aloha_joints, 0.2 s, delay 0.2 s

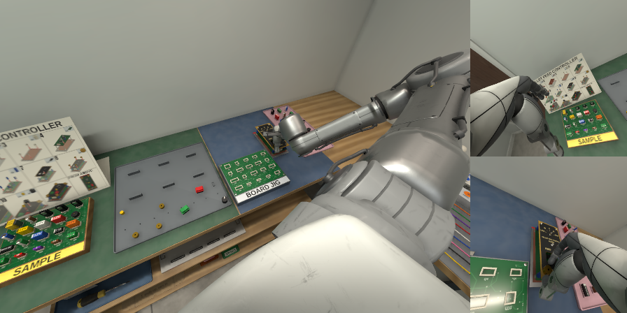R joints 10 99 -58 125 19 -55 117, 440 -561 61, -1 -1 -100, 73 -69 0, 14, tips 16 29 122, 18 72 124, 7 47 80, -11 44 71. L joints 52 73 -16 126 73 -100 54, 579 345 418, 0 0 -100, -100 0 0, 104, tips 9 10 133, 25 -112 135, 6 -113 135, -11 -113 131. Torso joints 821. Base. Head -39 48. Camera 114 -50 637, 51 -42 -75, -63 -77 0
[0.908, 1.274, -0.276, 2.202, 1.276, -1.746, 0.937, 1.00, 0.009, 0.010, 0.133, 0.025, -0.112, 0.135, 0.006, -0.113, 0.135, -0.011, -0.113, 0.131, 0.181, 1.730, -1.009, 2.189, 0.324, -0.956, 2.040, 0.14, 0.016, 0.029, 0.122, 0.018, 0.072, 0.124, 0.007, 0.047, 0.080, -0.011, 0.044, 0.071, 0.821, 0.000, 0.000, 0.000, -0.686, 0.844]

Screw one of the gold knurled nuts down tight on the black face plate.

[0.909, 1.273, -0.278, 2.201, 1.275, -1.747, 0.937, 1.00, 0.009, 0.010, 0.133, 0.025, -0.112, 0.135, 0.006, -0.113, 0.135, -0.011, -0.113, 0.131, -0.046, 1.808, -0.871, 1.885, -0.224, -0.074, 1.873, 0.14, 0.016, 0.029, 0.123, 0.018, 0.072, 0.123, 0.007, 0.048, 0.079, -0.011, 0.044, 0.071, 0.821, 0.000, 0.000, 0.000, -0.684, 0.844]
